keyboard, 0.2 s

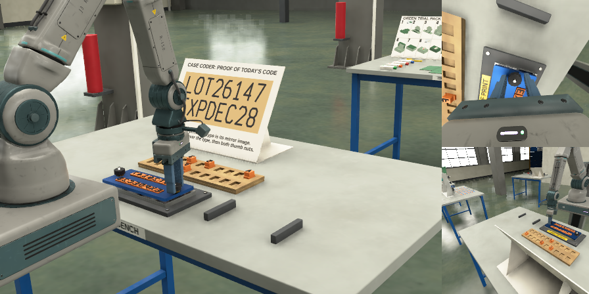R -134 483 1271, 1 100 0, -34 0 -94, 37. Base. Camera 535, -1 29 96, 100 5 0

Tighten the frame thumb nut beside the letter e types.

> x34
